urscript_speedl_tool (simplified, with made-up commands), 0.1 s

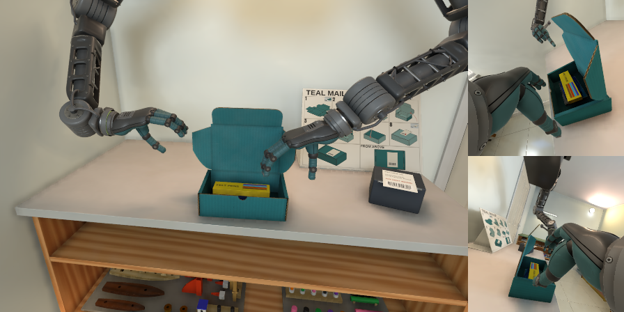R -159 211 663, 73 66 17, 68 -68 -25, 79, tips 15 0 124, 21 94 125, 4 94 126, -13 95 122. L 133 255 568, -19 98 9, 98 18 5, 96, tips 15 11 123, 21 -104 125, 4 -104 125, -13 -105 121. Base. Camera 387, 1 36 93, 100 -2 0

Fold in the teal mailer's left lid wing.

right: speedl(in_tool([0.064, 0.024, 0.048, -0.34, 0.06, 0.66]), a=5)
right: rq_move(21)
right: set_thumb([0.000, 0.000, 0.000])
right: set_index([0.000, 0.000, 0.000])
right: set_middle([0.000, 0.000, 0.000])
right: set_ring([0.000, 0.000, 0.000])
left: speedl(in_tool([0.012, -0.149, 0.098, -0.48, -0.16, -0.06]), a=5)
left: rq_move(0)
left: set_thumb([0.000, 0.000, 0.000])
left: set_index([0.000, 0.000, 0.000])
left: set_middle([0.000, 0.000, 0.000])
left: set_ring([0.000, 0.000, 0.000])
set_base([0.000, 0.000, 0.00])
